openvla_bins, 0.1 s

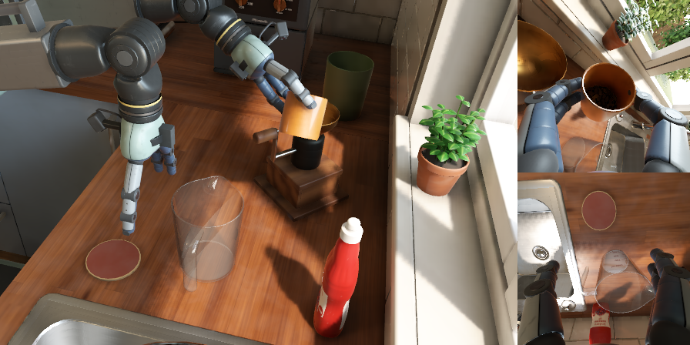R -174 32 784, -7 78 62, 22 -59 78, 126, tips 0 -75 146, 12 74 147, -12 74 147. L 73 -113 849, 71 70 6, 14 -6 -99, 64, tips 0 44 145, 12 -35 146, -12 -39 146. Camera 693, 7 -78 -62

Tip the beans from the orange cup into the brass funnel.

128 128 128 128 128 128 255 128 128 128 128 128 128 128 128 128 128 125 132 121 125 131 99 128 128 128 128 128 128 128 128 128
